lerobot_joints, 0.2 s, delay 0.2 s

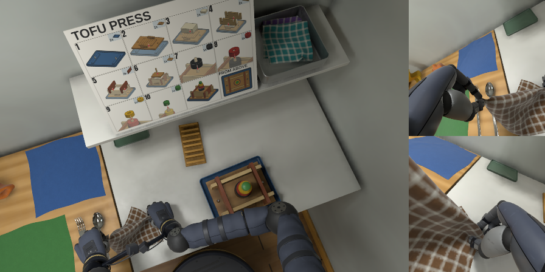R joints 46 17 -93 92 4 -60 105, 469 71 14, 4 34 -94, 100 -2 3, 0, tips 16 39 123, 16 54 124, 7 44 71, -10 40 63, -21 40 56. L joints 35 49 -54 133 21 -98 76, 442 200 187, 0 0 -100, -97 -25 0, 0, tips 15 -41 123, 16 -55 124, 7 -45 63, -10 -43 56, -22 -42 51. Torso joints 794. Base. Camera 350 -78 1180, 27 -12 -96, -38 -92 1
{"right_j1.pos": 45.6, "right_j2.pos": 16.9, "right_j3.pos": -93.0, "right_j4.pos": 92.3, "right_j5.pos": 3.5, "right_j6.pos": -60.1, "right_j7.pos": 105.2, "right_grip.pos": 0, "right_thumb_x.pos": 16.0, "right_thumb_y.pos": 39.1, "right_thumb_z.pos": 122.8, "right_index_x.pos": 16.5, "right_index_y.pos": 53.8, "right_index_z.pos": 123.9, "right_middle_x.pos": 6.7, "right_middle_y.pos": 44.0, "right_middle_z.pos": 70.7, "right_ring_x.pos": -9.9, "right_ring_y.pos": 40.3, "right_ring_z.pos": 62.7, "right_little_x.pos": -21.2, "right_little_y.pos": 39.5, "right_little_z.pos": 56.4, "left_j1.pos": 35.0, "left_j2.pos": 49.0, "left_j3.pos": -53.8, "left_j4.pos": 133.1, "left_j5.pos": 21.4, "left_j6.pos": -97.6, "left_j7.pos": 75.9, "left_grip.pos": 0, "left_thumb_x.pos": 15.3, "left_thumb_y.pos": -40.9, "left_thumb_z.pos": 122.7, "left_index_x.pos": 16.3, "left_index_y.pos": -55.2, "left_index_z.pos": 123.9, "left_middle_x.pos": 6.7, "left_middle_y.pos": -45.2, "left_middle_z.pos": 62.6, "left_ring_x.pos": -10.1, "left_ring_y.pos": -42.6, "left_ring_z.pos": 55.6, "left_little_x.pos": -22.0, "left_little_y.pos": -41.9, "left_little_z.pos": 50.6, "t1.pos": 794.2, "forward.pos": 0.0, "left.pos": 0.0, "turn_left.pos": 0.0}

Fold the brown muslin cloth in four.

{"right_j1.pos": 45.7, "right_j2.pos": 16.9, "right_j3.pos": -92.9, "right_j4.pos": 92.6, "right_j5.pos": 3.7, "right_j6.pos": -60.4, "right_j7.pos": 105.1, "right_grip.pos": 0, "right_thumb_x.pos": 15.5, "right_thumb_y.pos": 40.7, "right_thumb_z.pos": 122.3, "right_index_x.pos": 17.0, "right_index_y.pos": 52.4, "right_index_z.pos": 123.5, "right_middle_x.pos": 6.7, "right_middle_y.pos": 44.1, "right_middle_z.pos": 65.6, "right_ring_x.pos": -9.8, "right_ring_y.pos": 41.3, "right_ring_z.pos": 58.7, "right_little_x.pos": -21.0, "right_little_y.pos": 41.1, "right_little_z.pos": 52.9, "left_j1.pos": 35.0, "left_j2.pos": 49.1, "left_j3.pos": -53.8, "left_j4.pos": 133.1, "left_j5.pos": 21.5, "left_j6.pos": -97.6, "left_j7.pos": 75.9, "left_grip.pos": 0, "left_thumb_x.pos": 16.7, "left_thumb_y.pos": -48.0, "left_thumb_z.pos": 119.6, "left_index_x.pos": 17.5, "left_index_y.pos": -47.3, "left_index_z.pos": 120.9, "left_middle_x.pos": 6.6, "left_middle_y.pos": -44.4, "left_middle_z.pos": 63.1, "left_ring_x.pos": -10.3, "left_ring_y.pos": -42.8, "left_ring_z.pos": 55.3, "left_little_x.pos": -21.6, "left_little_y.pos": -41.9, "left_little_z.pos": 50.6, "t1.pos": 794.2, "forward.pos": 0.0, "left.pos": 0.0, "turn_left.pos": 0.0}
